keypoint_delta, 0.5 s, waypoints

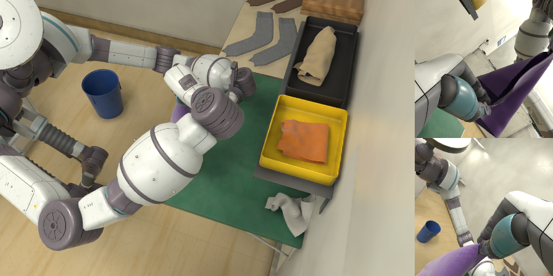R -78 695 617, -7 87 49, -50 -45 74, 0, tips 18 46 154, 26 60 153, 6 62 154. L -40 899 671, -92 4 -39, -39 4 92, 0, tips 19 -46 154, 27 -64 155, 6 -61 154. Base. Camera 1918, -1 83 56, 100 1 0

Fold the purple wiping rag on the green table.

R487515456519485529517482527t507533487i503484493m501492495 L497474509513539482515538483t506469488i502521492m501508496 B500500500
